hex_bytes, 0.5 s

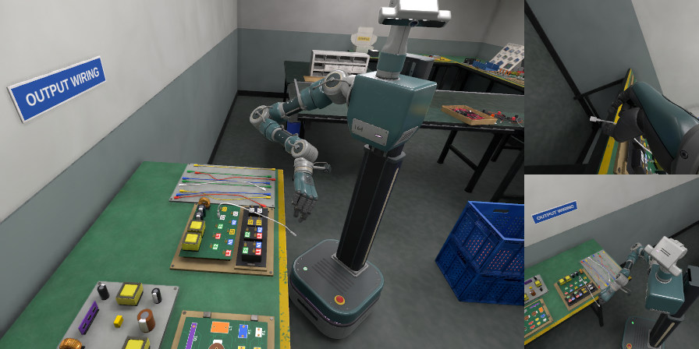R 150 603 698, -32 88 -34, 29 -25 -92, 9, tips 15 30 124, 16 64 126, 6 44 74, -10 40 66, -21 39 59. Base. Camera 1425, 3 54 84, 100 -5 0

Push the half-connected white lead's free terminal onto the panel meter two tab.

87C7D394B5246035D4E6B800800800800800800800800800800800800800800800800800800
